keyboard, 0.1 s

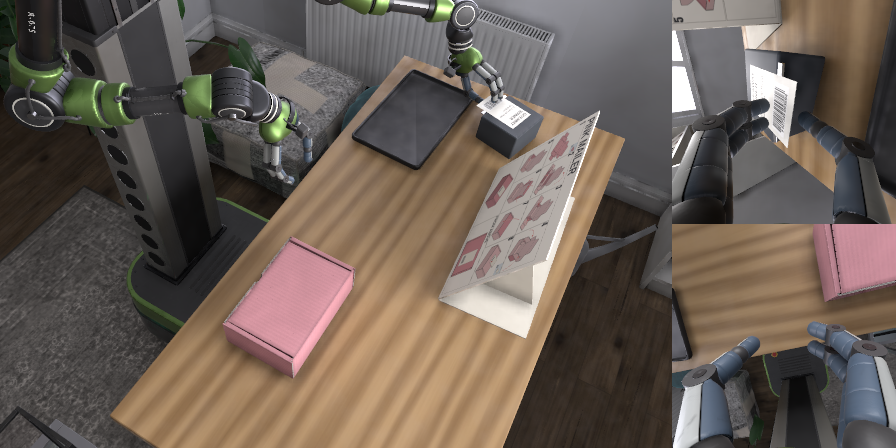R -54 926 838, 30 94 -17, -61 5 -79, 52, tips 0 -36 145, 12 34 146, -12 34 146. L 427 1022 1173, 57 56 -60, -39 83 40, 31, tips 0 25 145, 12 -24 146, -12 -24 147. Base. Camera 1900, 3 80 60, 100 -3 0

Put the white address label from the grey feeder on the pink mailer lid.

R> x1 L> s1 x1
